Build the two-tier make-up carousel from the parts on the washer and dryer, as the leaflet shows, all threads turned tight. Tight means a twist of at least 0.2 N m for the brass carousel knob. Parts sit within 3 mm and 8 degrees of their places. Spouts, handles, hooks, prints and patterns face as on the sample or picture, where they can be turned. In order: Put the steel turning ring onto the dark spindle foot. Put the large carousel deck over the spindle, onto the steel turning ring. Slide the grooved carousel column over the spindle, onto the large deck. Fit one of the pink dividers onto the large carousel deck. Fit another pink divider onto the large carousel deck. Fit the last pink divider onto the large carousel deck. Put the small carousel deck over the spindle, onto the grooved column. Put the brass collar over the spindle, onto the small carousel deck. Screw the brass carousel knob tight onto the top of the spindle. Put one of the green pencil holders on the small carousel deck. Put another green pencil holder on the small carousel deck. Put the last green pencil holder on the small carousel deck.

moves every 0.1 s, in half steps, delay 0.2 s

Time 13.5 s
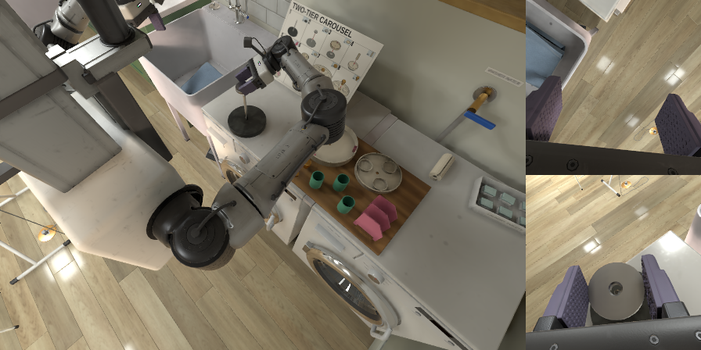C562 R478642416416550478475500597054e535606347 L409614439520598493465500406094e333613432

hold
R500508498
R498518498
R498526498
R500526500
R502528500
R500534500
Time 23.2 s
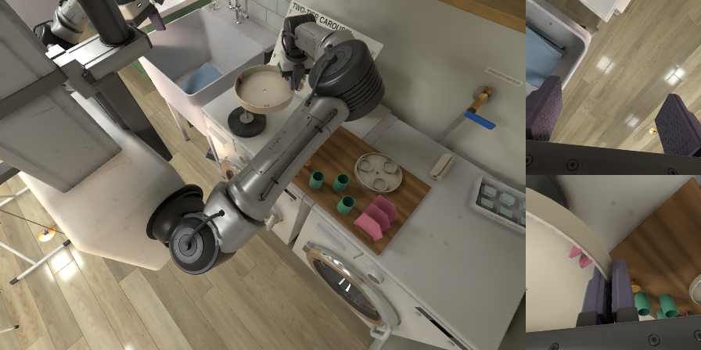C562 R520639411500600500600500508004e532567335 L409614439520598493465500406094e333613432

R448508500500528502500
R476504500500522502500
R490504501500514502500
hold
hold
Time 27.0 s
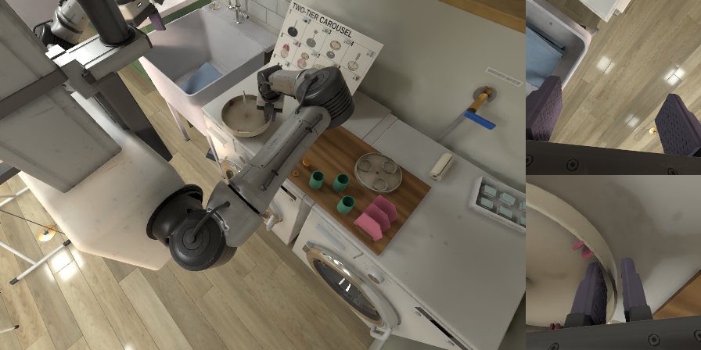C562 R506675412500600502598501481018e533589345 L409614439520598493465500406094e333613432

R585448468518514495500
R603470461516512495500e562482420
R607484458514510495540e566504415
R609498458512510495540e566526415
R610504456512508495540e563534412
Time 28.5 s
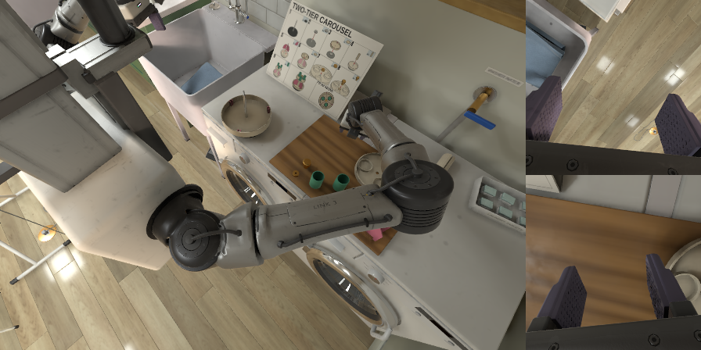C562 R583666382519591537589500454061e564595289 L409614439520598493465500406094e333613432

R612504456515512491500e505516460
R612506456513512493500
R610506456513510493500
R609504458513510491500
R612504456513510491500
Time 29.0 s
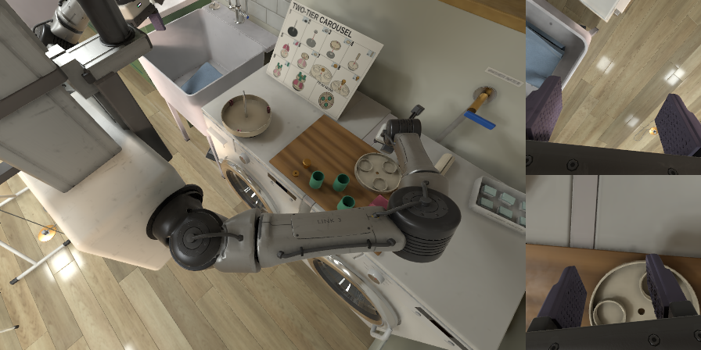C562 R611667371529585545584500446061e566601280 L409614439520598493465500406094e333613432

R612506456511508493500
R612508456509508493500
R607508458509508493500
R601512461511510491500
R591516467513512489500
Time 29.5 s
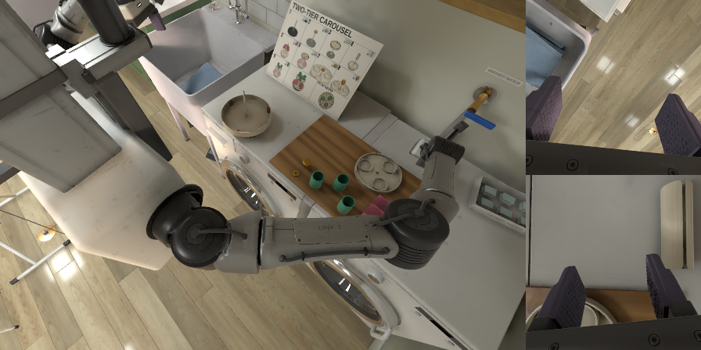C562 R640669359538578550580500440061e566611281 L409614439520598493465500406094e333613432

R560518478511510489500
R529514490509508493500
R510508499
hold
hold
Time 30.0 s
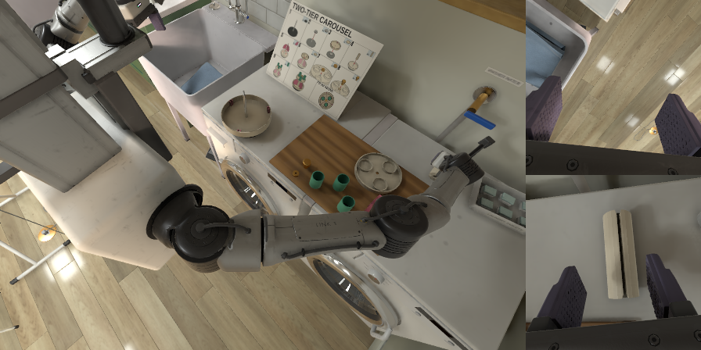C562 R653672354547571553575500434061e565620286 L409614439520598493465500406094e333613432

hold
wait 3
R500500502
hold
hold
hold
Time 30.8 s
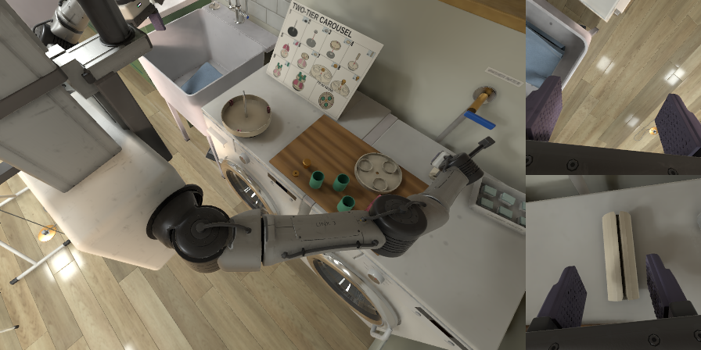C562 R653673354547571553575500434061e565620286 L409614439520598493465500406094e333613432

R502506500500502500500
R504514498500506500500
R504532498500506500500
R504544498500506498500
R504550498
R502546500500502500500
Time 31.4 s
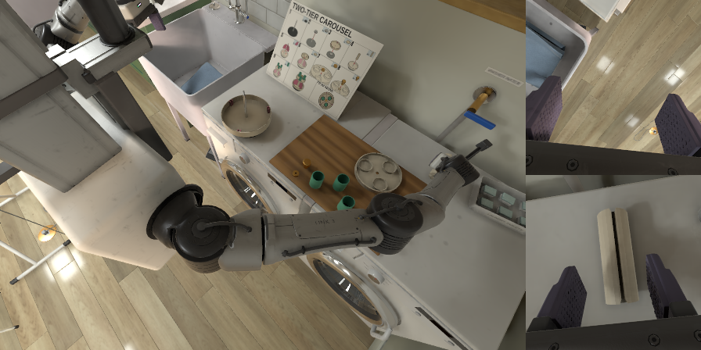C562 R654678354549571551572500431061e565623289 L409614439520598493465500406094e333613432

R500536500
R500524500
hold
hold
hold
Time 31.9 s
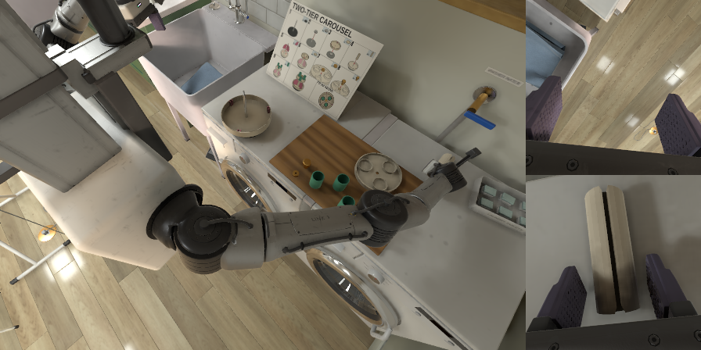C562 R654686354549571551572500430061e563629293 L409614439520598493465500406094e333613432

R500500500500500500473
R500500500
hold
hold
hold
hold
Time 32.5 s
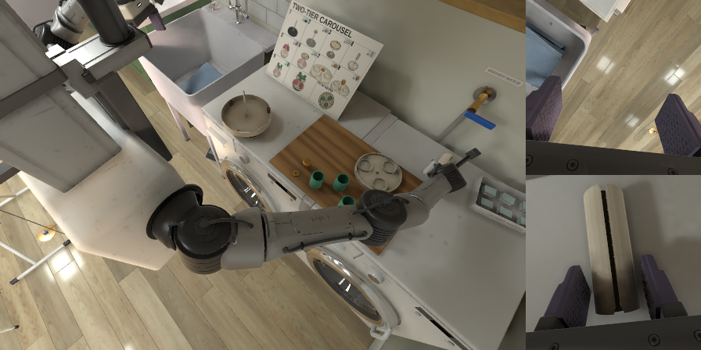C562 R654686354549571551572500430043e563629293 L409614439520598493465500406094e333613432

hold
hold
R500500500500500500493
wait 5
R500492500498500502504
R496482502496502504500
R479470509491504509500
R457462515485506517500
R432456523480506521500e514414477
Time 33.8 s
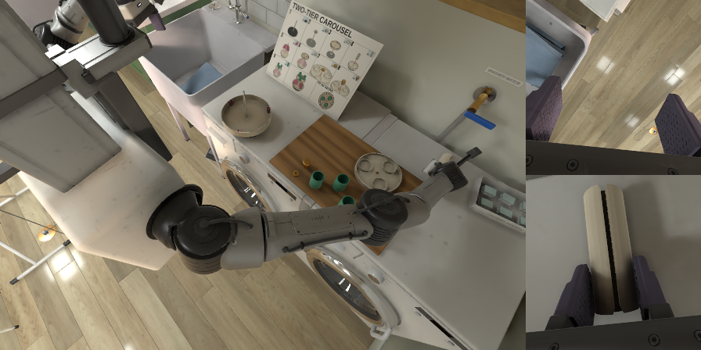C562 R653684354548573549571500430039e564625292 L409614439520598493465500406094e333613432

R412456530481506519500e510406477
R399458533485506517500e504416476
R397460535487506515500e502444478
R397462537487504515500e499454490
R397462539485504517500
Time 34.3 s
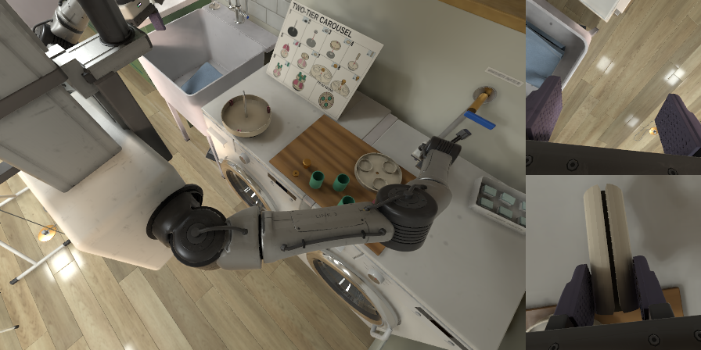C562 R634674361538586535567500426039e566605286 L409614439520598493465500406094e333613432

R395462540485506519500
R393462540484506521500
R393464538482506521500
R395464538482506521500
R395462540484506523500
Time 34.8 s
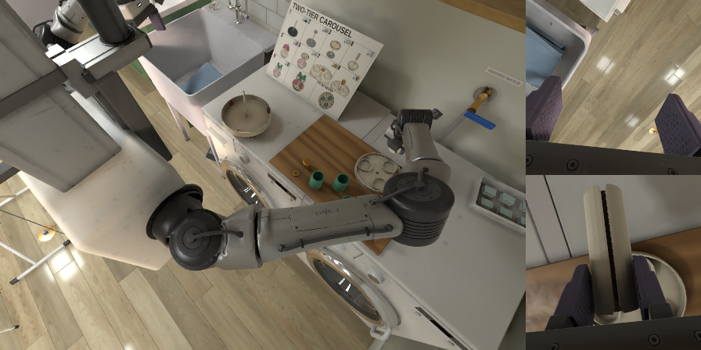C562 R607664370526594521563500422039e564595290 L409614439520598493465500406094e333613432

R393460540484506523500e485468545
R393462540484506523500e482468549
R393460540484506523500e480470551
R393460540484506523500
R393460540484506523500
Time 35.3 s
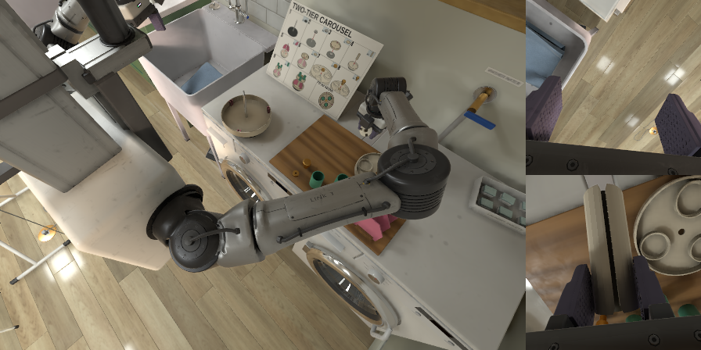C562 R581655379509599506558500419039e561587301 L409614439520598493465500406094e333613432

R393462540486506523500
R395462538486506523500
R395462538486506523500
R395460538486506523500
R395460538486506523500
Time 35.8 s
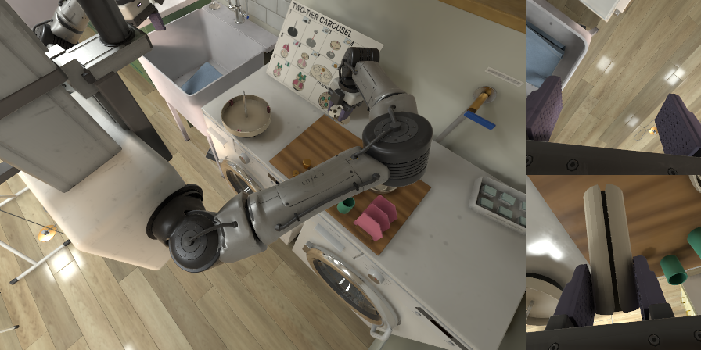C562 R554645389489599493554500416039e555584314 L409614439520598493465500406094e333613432

R395460538486506523500e466488556
R395462538486506521500e462488557
R395460538488506521500
R397462539491504519500
R397462539491504517500
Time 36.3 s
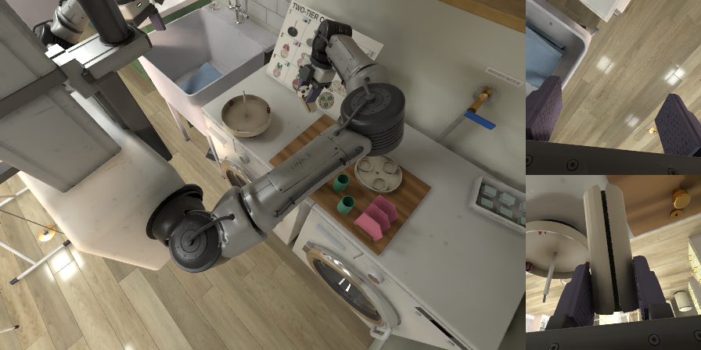C562 R527635399470594482549499413039e546581328 L409614439520598493465500406094e333613432

R395464538491504517500
R395464538490506521500
R397466539488508525500
R397470539488508527500
R405484535488506525500
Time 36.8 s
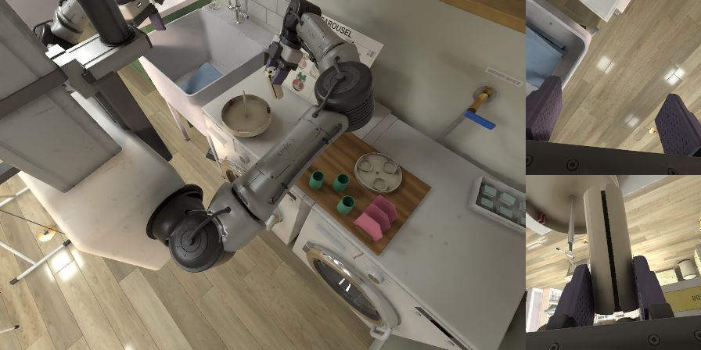C562 R500626409453585476545500411039e535582341 L409614439520598493465500406094e333613432

R420496530490506523500
R447506518493506518500
R471508510495504512500
R492506503
R498502502
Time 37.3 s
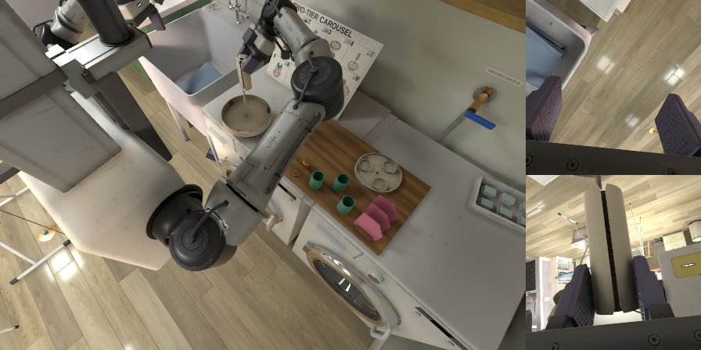C562 R481624416436572472540500408039e528588350 L409614439520598493465500406094e333613432

R500500500500500500500
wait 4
R502498500
hold
hold
hold
R502510498500500502500
R504520496
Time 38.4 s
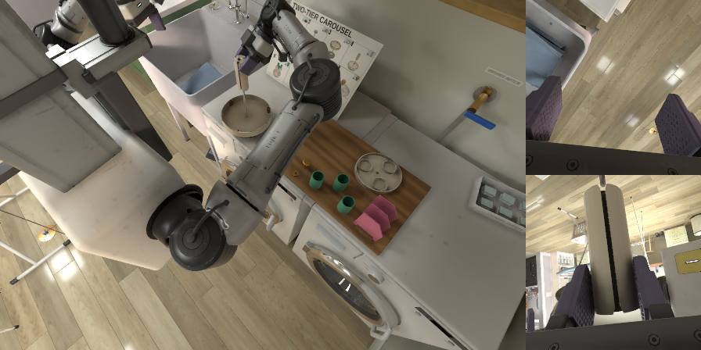C562 R480624416435571472540500408039e528589350 L409614439520598493465500406094e333613432

R504528496500500502500e506508496
R502528498
R500530500
R500530500
R500538500
